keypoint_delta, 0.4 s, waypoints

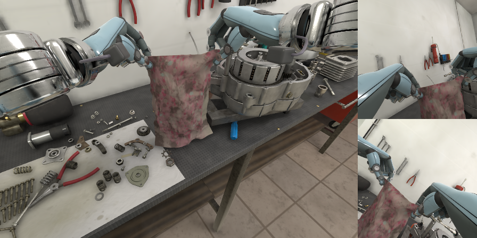R 83 165 410, -25 93 29, -45 -37 81, 0, tips 18 76 127, 19 90 127, 7 65 81, -10 65 58, -22 63 51. L -70 167 388, 51 78 36, 8 37 -92, 0, tips 16 -78 126, 19 -89 126, 7 -72 68, -10 -65 58, -22 -63 51. Head -19 41. Camera 1356, 0 66 75, 100 0 0

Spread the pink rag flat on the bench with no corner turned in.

R486510513513501509514501509t499518492i503478491m501499496r500500500l501499500 L494509517500500500500500500t501484493i502517492m500502500r500500500l501501500
